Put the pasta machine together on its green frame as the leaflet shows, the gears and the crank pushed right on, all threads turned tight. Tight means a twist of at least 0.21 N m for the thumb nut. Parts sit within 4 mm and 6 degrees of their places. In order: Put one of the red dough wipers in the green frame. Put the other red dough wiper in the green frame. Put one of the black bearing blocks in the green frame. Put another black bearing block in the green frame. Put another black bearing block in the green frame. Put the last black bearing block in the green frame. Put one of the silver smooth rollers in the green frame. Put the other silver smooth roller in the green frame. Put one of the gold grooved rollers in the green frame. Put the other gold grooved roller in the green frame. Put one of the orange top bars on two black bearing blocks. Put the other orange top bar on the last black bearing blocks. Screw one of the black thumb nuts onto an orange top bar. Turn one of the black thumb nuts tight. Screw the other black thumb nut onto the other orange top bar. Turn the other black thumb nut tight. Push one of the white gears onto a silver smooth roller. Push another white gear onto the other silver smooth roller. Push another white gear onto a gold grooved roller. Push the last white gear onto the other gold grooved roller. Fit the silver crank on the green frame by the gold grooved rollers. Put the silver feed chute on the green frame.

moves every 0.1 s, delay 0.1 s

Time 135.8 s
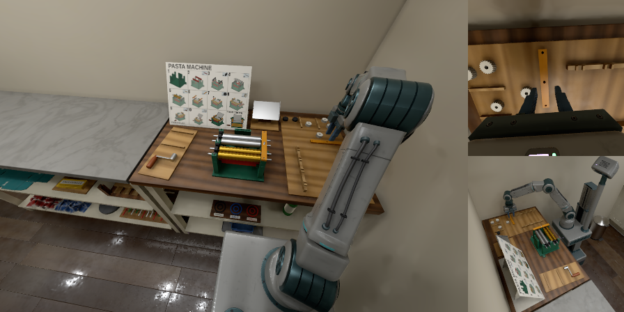C549 R612623383499600499490499401035e568540311

R502502501500502500500
R500501500
hold
hold
hold
hold
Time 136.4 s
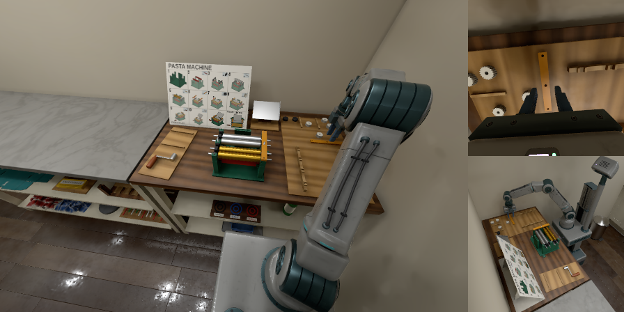C549 R613624383500600499487499401035e569541312

R500508500
R500516500
R500519501
R500516501
R500510500
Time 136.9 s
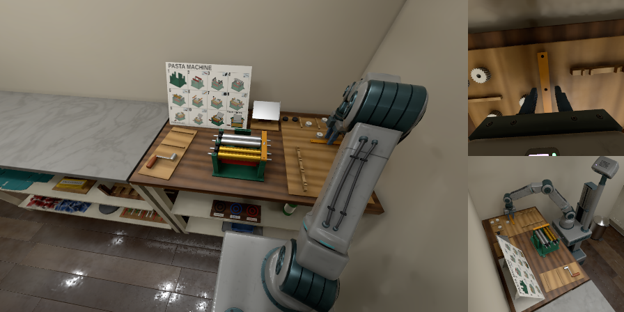C549 R613631384500600499487499401035e570543313

R500506499
hold
R500501500
R500500500500500500465
hold
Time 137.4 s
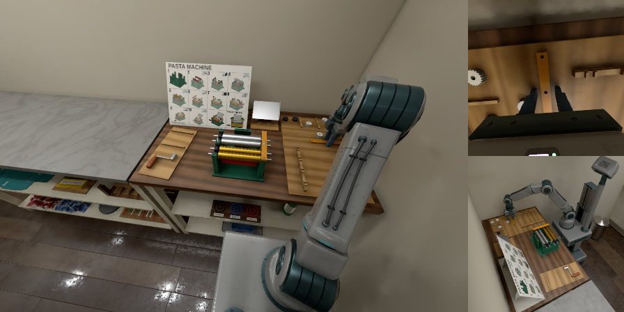C549 R613633383500600499487499401035e570543314

hold
hold
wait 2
R494492499500498500500
R487483498500495500500
R472477494500490500500
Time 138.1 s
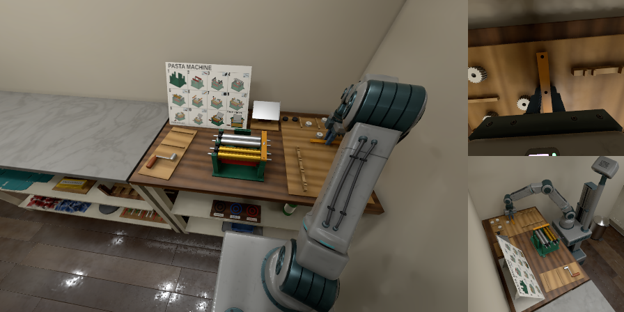C549 R611631383500600499489499401018e569542313

R460476491500485500500
R452475490500483500500
R451475490500482500500
R451475490500482500500
R451475490500482500500
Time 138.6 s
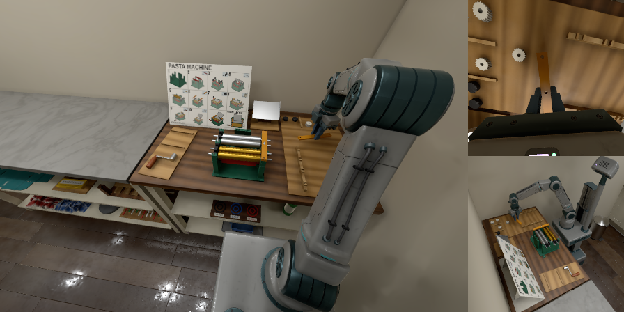C549 R587617378500600500521500402018e557531300

R450475490499482500500
R450475490499482501500
R451475490500482501500
R451475489500482500500
R450475490500482500500
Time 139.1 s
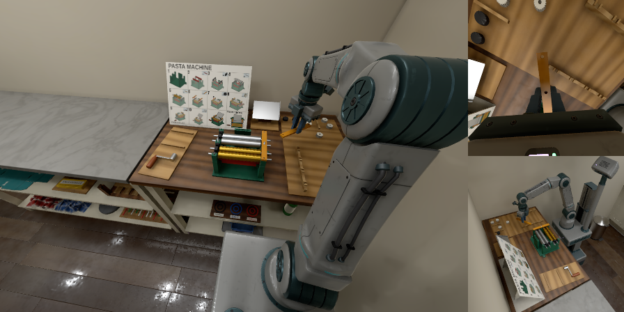C549 R560603373500600500552500415018e548525288

R450476490500482500500
R449480490499481500500
R448485489499481500500
R446491489500481501500
R446496489500481501500
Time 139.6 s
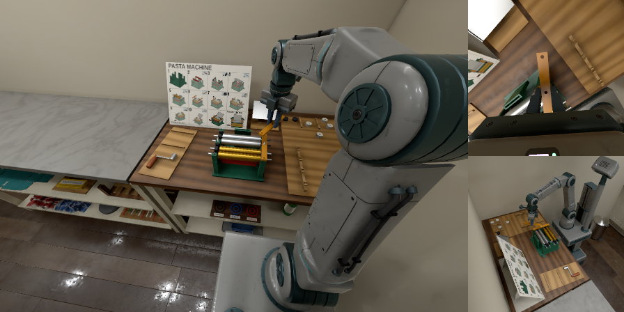C549 R536594368501600499576499435018e544523282

R445501489500482500500
R445505489500482500500
R445506489500482501500
R447506489500482501500
R450506490500483500500
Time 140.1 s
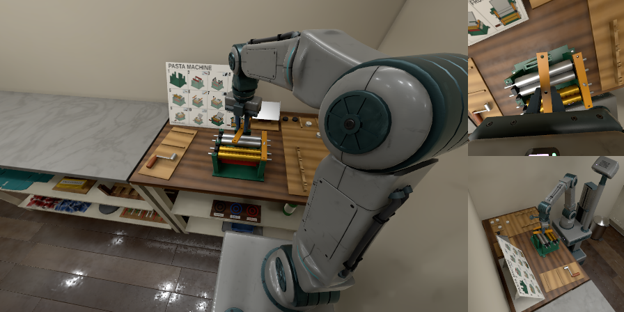C549 R506596362500600500593500464018e539523281

R455505491500485500500
R465504493500489501500
R476503495500492501500
R487501497
R494500499500498500500
